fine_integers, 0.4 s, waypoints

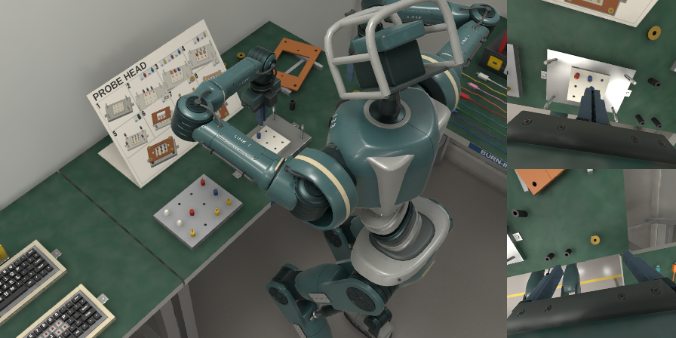R 301 -340 140, 1 0 -100, 0 -100 0, 110. L 400 -2 115, -1 0 -100, 0 -100 0, 3. Base. Camera -385 871 1357, 43 -45 -78, -74 -68 -1
30119,-33987,14009,-31375,26,-92,11000,40021,-188,11505,-31380,-50,155,321,0,0,0

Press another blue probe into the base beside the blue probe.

30131,-34019,14016,-31366,27,-90,11000,40480,-2900,8377,-31429,-55,82,21,-15,12,2
